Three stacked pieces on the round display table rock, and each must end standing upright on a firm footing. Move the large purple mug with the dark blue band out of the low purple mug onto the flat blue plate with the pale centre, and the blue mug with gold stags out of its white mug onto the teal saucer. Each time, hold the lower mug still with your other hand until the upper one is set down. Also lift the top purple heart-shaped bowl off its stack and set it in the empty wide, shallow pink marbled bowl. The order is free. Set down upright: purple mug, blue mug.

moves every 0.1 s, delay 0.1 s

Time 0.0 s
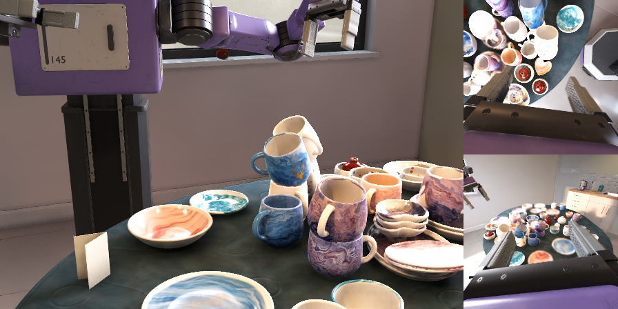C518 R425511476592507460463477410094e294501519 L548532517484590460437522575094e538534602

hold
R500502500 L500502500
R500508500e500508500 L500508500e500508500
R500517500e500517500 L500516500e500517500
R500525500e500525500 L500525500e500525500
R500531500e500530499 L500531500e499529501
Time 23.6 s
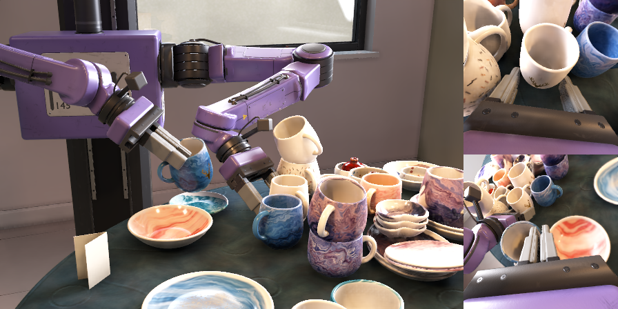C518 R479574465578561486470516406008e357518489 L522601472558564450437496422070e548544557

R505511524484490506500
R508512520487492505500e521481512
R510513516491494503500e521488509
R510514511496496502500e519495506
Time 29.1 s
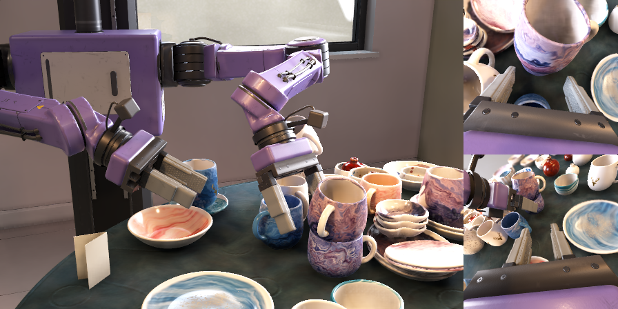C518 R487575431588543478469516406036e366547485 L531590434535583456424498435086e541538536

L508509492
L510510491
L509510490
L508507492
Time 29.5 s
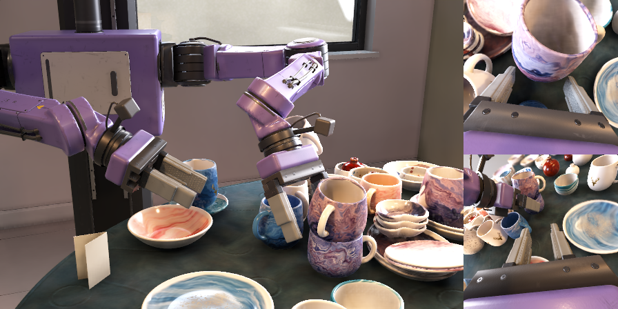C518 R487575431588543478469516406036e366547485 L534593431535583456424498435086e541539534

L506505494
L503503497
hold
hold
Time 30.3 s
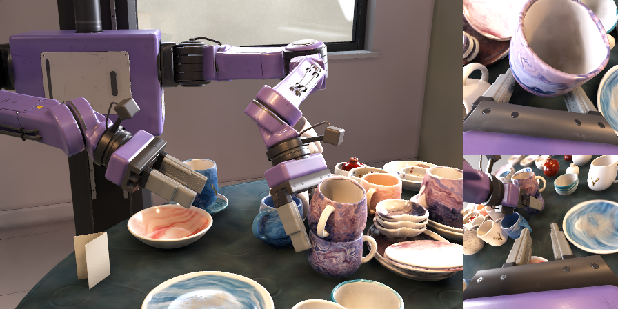C518 R487575431588543478469516406036e366547485 L536595429534583456424497435080e540540533

L499500500500500500497
hold
hold
hold
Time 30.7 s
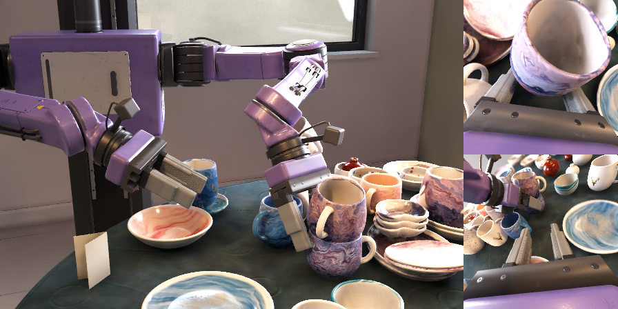C518 R487575431588543478469516406036e366547485 L535595429535583456424497435078e540540533

L498500500500503500496
L495500501500506500500
L490500502499512500500
L486500502500517500500
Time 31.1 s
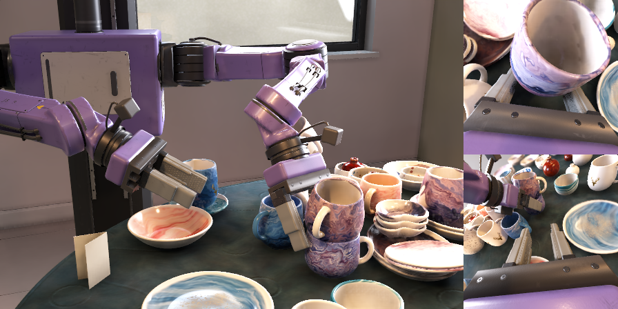C518 R487575431588543478469516406036e366547485 L534595429532583454420498441078e541540535

L482500501500521500500
L480500499500523500500
L478500497500523500500
L477500495500523500500
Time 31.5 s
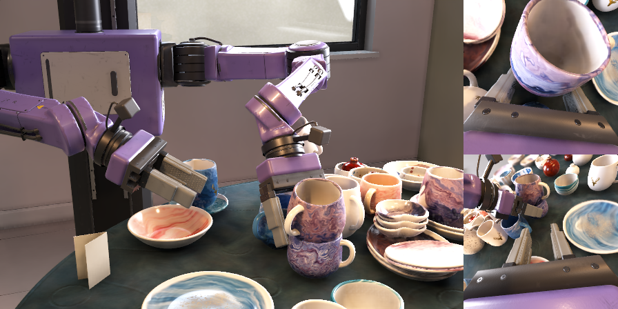C518 R487575431588543478469516406036e366547485 L527595429518583447407498464078e542541538

L477500494500523500500
R500500500 L477500495500523500500
L479500496500523500500
L481500498500523500500
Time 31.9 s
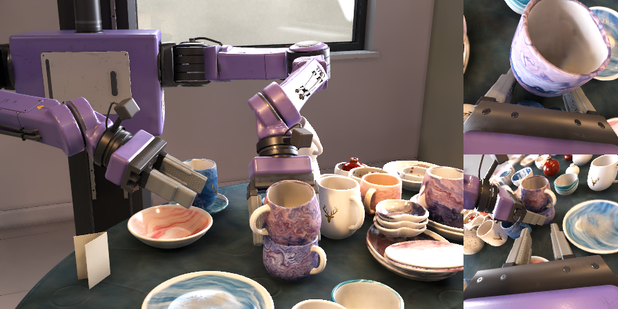C518 R487575431588543478469516406036e366547485 L519595427502583444400498492078e542541538

L483500499500523500500
L485500501500523500500
L488500502500522500500
L491500503500520500500
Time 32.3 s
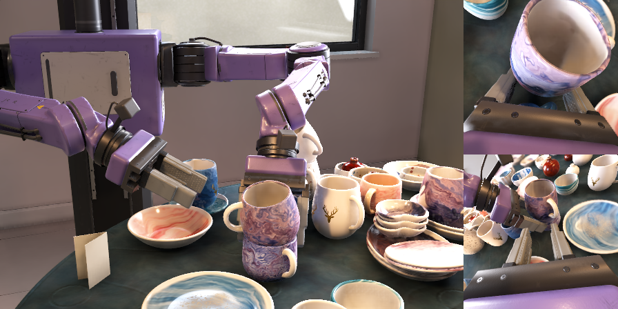C518 R487575431588543478469516406036e366547485 L513595427486583445402498521078e543541538

L494500503500518500500
L495500503500517500500
L496500502500516500500e499504497
L496500502500516500500e499506497
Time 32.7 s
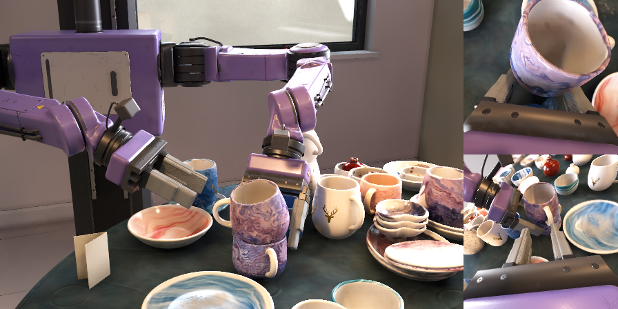C518 R487575431588543478469516406036e366547485 L511595428475583450409498541078e542542538

L497500501500515500500
L498500501500514500500
L498500501500511500500
L498500501500508500500
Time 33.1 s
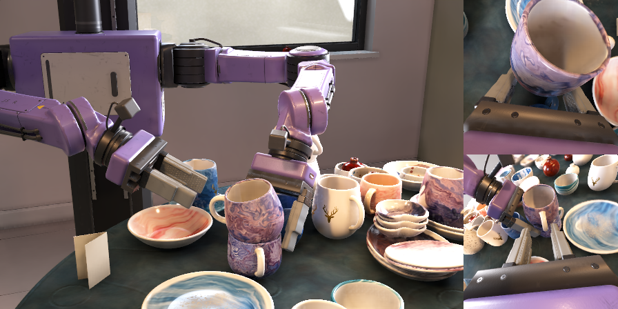C518 R487575431588543478469516406036e366547485 L511595429466583455418498557078e542543537

L499500500
hold
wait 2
R502502500
R505504499
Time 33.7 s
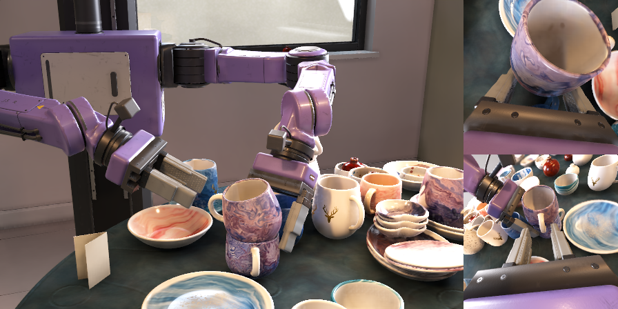C518 R487575431588543478469516406036e366547485 L510595429465582456420498560078e542543536

R509508498500500499500
R513511497
R515514496500501498500
R516514496500501498500
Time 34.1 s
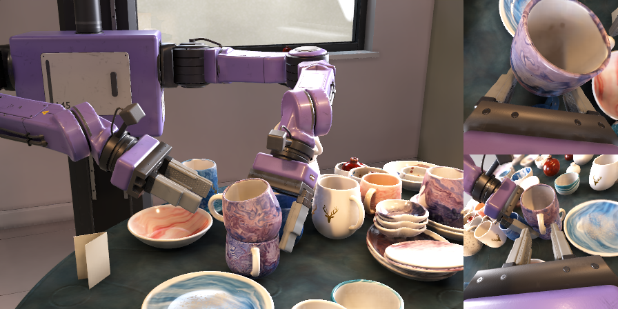C518 R490578430588542479470516406036e372551487 L510595429465583456420498559078e542543536

R513511497
R509508498
R505504499
hold
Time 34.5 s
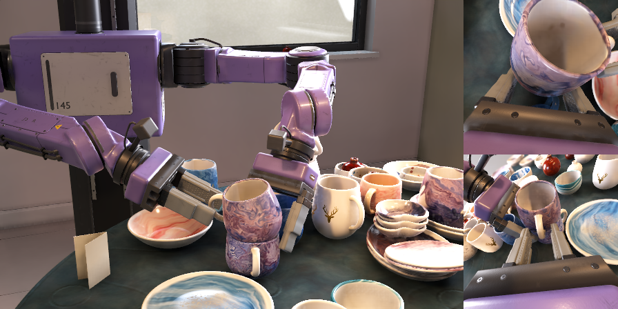C518 R495582429589541478469517406036e377554489 L510595429465582456420498559078e542543536

hold
R500499500499500499464
hold
hold
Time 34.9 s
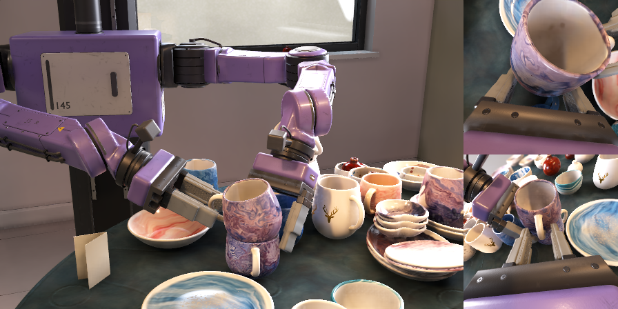C518 R495582429589540478469516406016e377554489 L510595429465582456420498559078e542543536

hold
hold
R500498500
R500495499
R500491499
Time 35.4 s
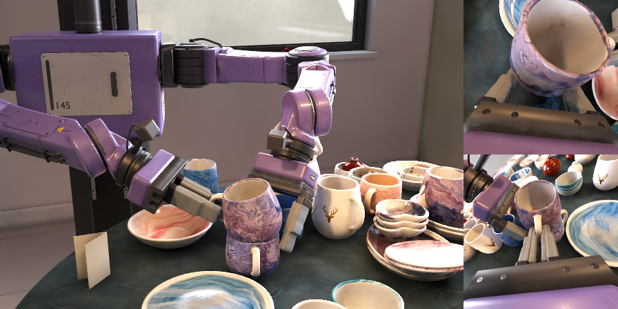C518 R495582429589540478469516406010e377554489 L510595429465582456420498559078e542543536

R499486499
R499484499
R499483498
R500486498
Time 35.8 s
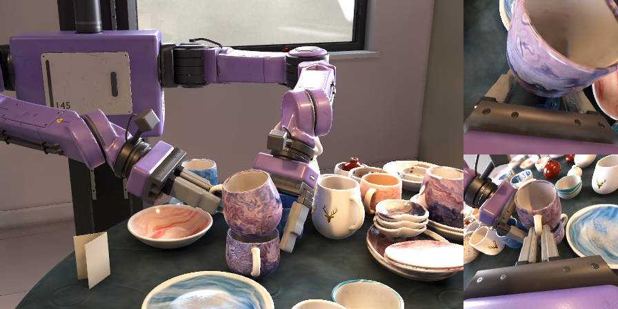C518 R495577429589540478469516406010e377551488 L510595429465582456420498559078e542543536

R500490499
hold
hold
hold
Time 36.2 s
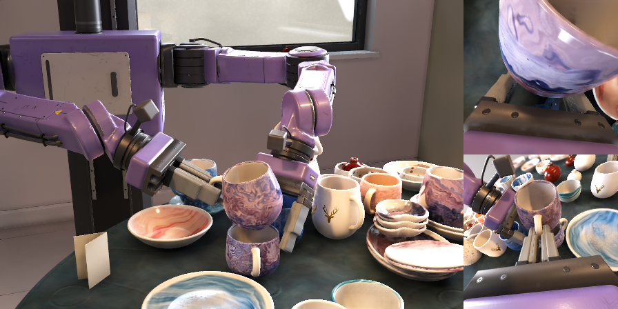C518 R495575428589540478469516406010e377550488 L510595429465582456420498559078e542543536

R498498496500502500500
R495497491499505501500
R489495481499510504500
R484495473498514507500
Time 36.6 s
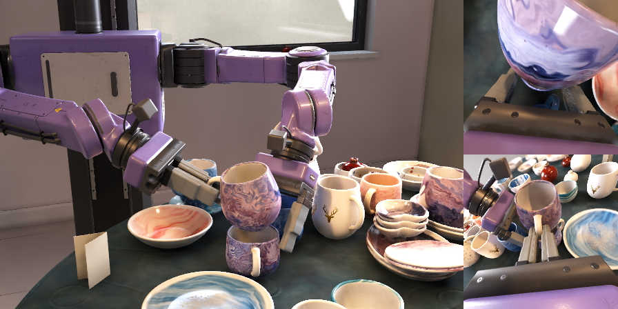C518 R494574425587542473464515408010e377548488 L510595429465582456420498559078e542543536

R480500468498518509500
R479508468498519510500
R480519471498520510500e516477507
R481526474498519510500
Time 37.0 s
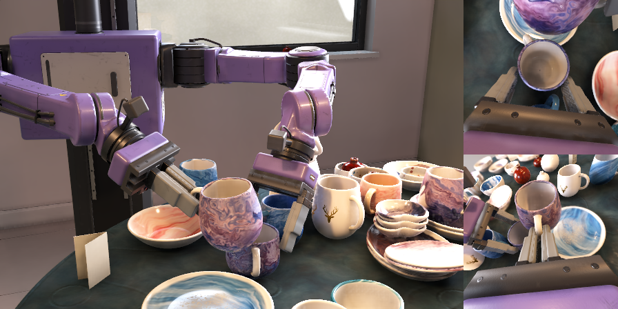C518 R486577414573551454443508418010e379539489 L510595429465582456420498559078e542543536

R485529478498516509500
R488529483499512507500
R492526489
R495522494499503502500
